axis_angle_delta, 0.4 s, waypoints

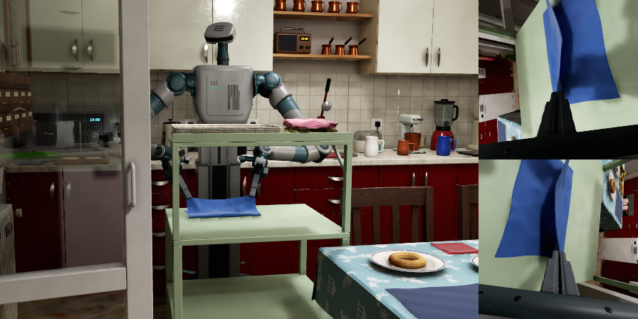R 573 -235 874, 67 35 -66, 70 0 71, 2. L 572 38 874, 67 -34 -66, -70 0 -72, 2. Base. Camera 2793 -467 1301, -97 20 -12, 20 98 1

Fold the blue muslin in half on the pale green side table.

right position: -3.0 0.0 -1.6; rotation: 0.00 -1.00 0.01 3.6; gripper: 0.1
left position: -3.1 0.0 -1.7; rotation: -0.02 -1.00 0.00 3.0; gripper: 0.1
base: 0.0 0.0 0.0
